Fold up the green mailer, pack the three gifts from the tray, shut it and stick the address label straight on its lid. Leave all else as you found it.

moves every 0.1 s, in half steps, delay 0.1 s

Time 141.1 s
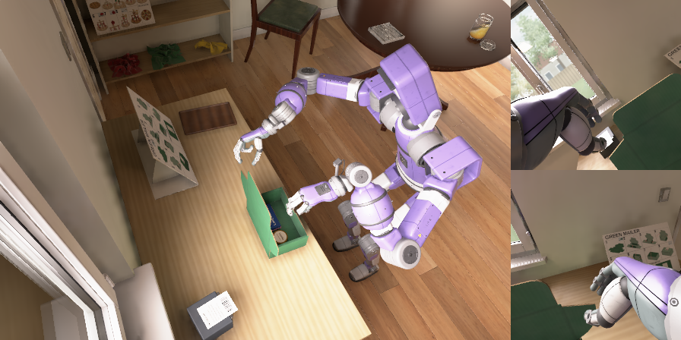C553 R501782471486576436401497517035t515522624i524572625m506572625r490540566e563764565 L537759410455588482582548532027t515474624i523432625m506432625r490460566e618775382

R486506503495506497500 L414490562e429474557
R486506503 L406500550e440484559
R486504503496504500500 L407510536e451494559
R486504503494504499500 L437528522
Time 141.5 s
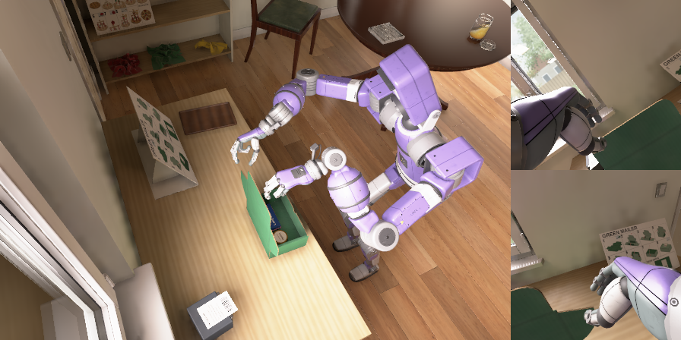C553 R498783472486574435402498520035t515522624i524572625m506572625r490540566e563765564 L520758420455588482582548532027t515474624i523432625m506432625r490460566e607772392

R486506503495506497500 L477546507
R487506502497506498500 L499556497
R487504502497504498500 L502552497
R492504502 L501536498
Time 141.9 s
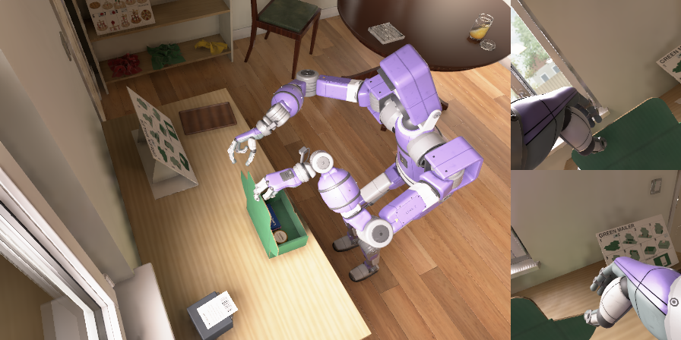C553 R495784472484572433403501523035t515522624i524572625m506572625r490540566e563766564 L515767422455587482581549532027t515474624i523432625m506432625r490460566e605776397

R496502502
hold
L500500500t500497500i500501500m500502500
Lt500495500i500504500m500505500
Lt500495500
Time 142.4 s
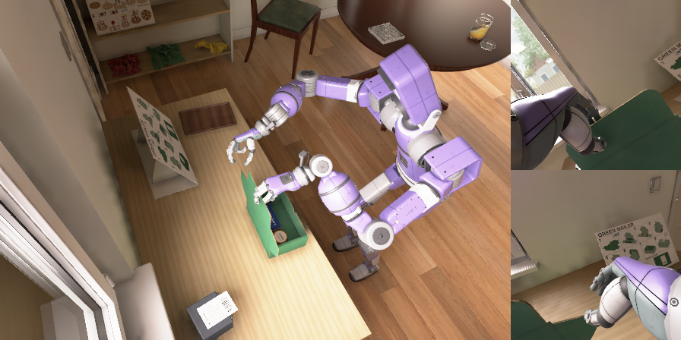C553 R494784472485572432403501523035t515522624i524572625m506572625r490540566e563766564 L515770422455587482581549532026t515473624i523432625m506433625r490460566e607779396

Lt500495500i500504500m500505500
Lt500496500i500504500m500505500
Lt500496500i500504500m500505500
Lt500496500i500504500m500505500
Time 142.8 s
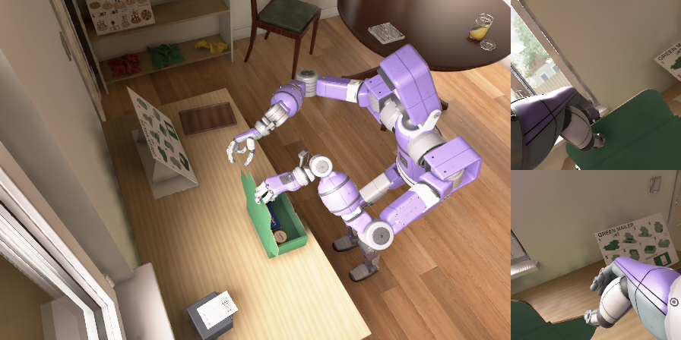C553 R494784472485572432403501524035t515522624i524572625m506572625r490540566e563766564 L515770422455587482581549532014t515467624i524437625m506439625r490460566e607779396

Lt500495500i500504500m500505500
Lt500495500i500505500m500505500
Lt500495500i500505500m500505500
Lt499500500i500505500m500500499
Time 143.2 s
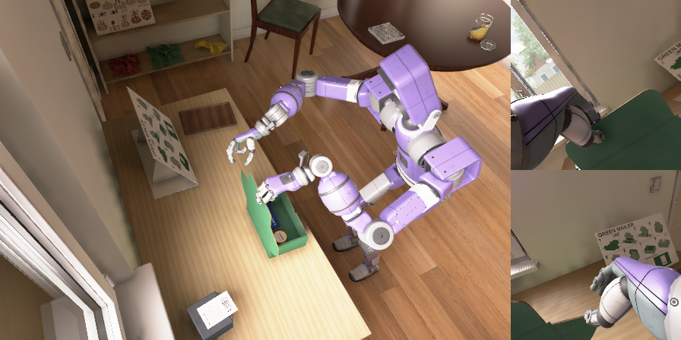C553 R494784472485572432403501524035t515522624i524572625m506572625r490540566e563766564 L515770422455587483581549532003t515462625i524443625m506445626r490460566e607779396

Lt500497499i500501500m500502499
Lt501488496i499504498m500506497r500500499
Lt502478491i498508496m499510495r500500497
L502500501t503472488i497512495m499513493
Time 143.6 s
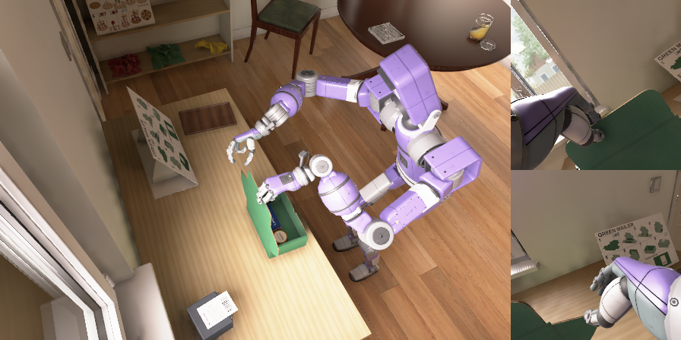C553 R494784472485572432403501524035t515522624i524572625m506572625r490540566e563766564 L515770422455587483581549532000t515460624i524445625m506446626r490460565e607779396

L511500505496500507500t503474488m499513493r500500497
L521502508493500515500t503475489r500500497
L529506511492500521500t503476489r500500497
L533512511491500522500r500500497
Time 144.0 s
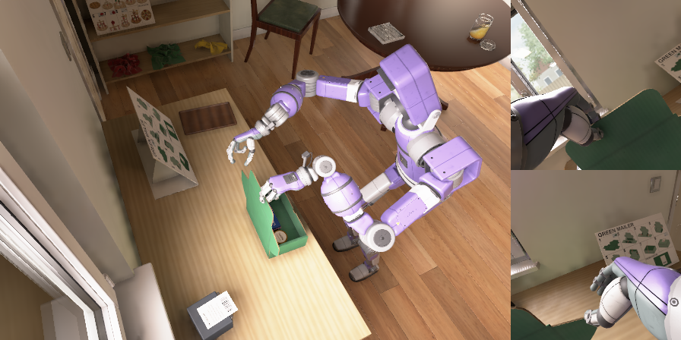C553 R494784472485572432403501523035t515522624i524572625m506572625r490540566e563766564 L518770423449584480578555531000t515459624i523445625m507446625r490460561e609781395

L536520513490500524500e537536483
L534528514490500527500i498512495m498514493r500499497e540538485
L530538512490500527500
R498500499 L525548509489498526500
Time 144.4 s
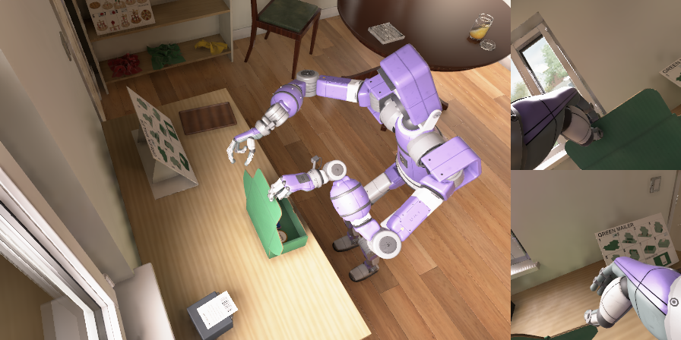C553 R495784473485572432403501523035t515522624i524572625m506572625r490540566e563766564 L525773426432569474564573525000t515457623i523444625m504445626r490459558e618790392

R498502499500502500500 L520558505489498526500t503480491i498514494m501515492r500499499
R497502498 L514566504489500526500t503480491i498514495m502515492
L506570499490500524500
L499566497490498524500r500499499e537536504
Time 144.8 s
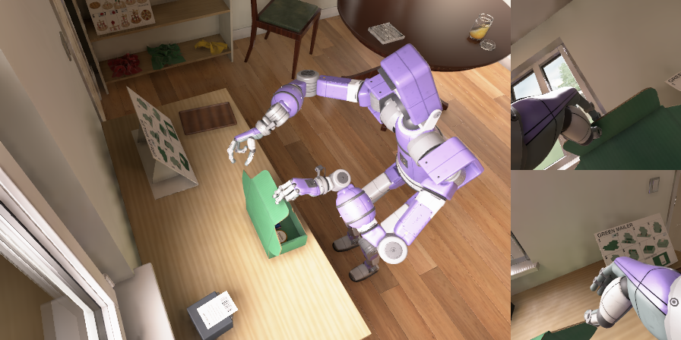C553 R495784472484572432403501524035t515522624i524572625m506572625r490540566e563766563 L529781428420551469547586519000t515456623i525443626m502443626r490458557e627800392

L495558497490498524500t503478489i497512495m503515493e526526507
L493552496492500521500
L490546496493500515500
L490540496496500510500
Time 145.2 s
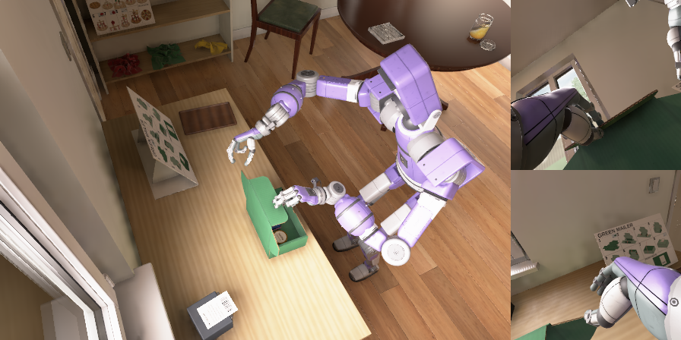C553 R495784472484572432403501524035t515522624i524572625m506572625r490540566e563766563 L529787427413535466532594513001t516458624i525443626m504441627r490457556e631803393

L490532496
L492526497
hold
hold
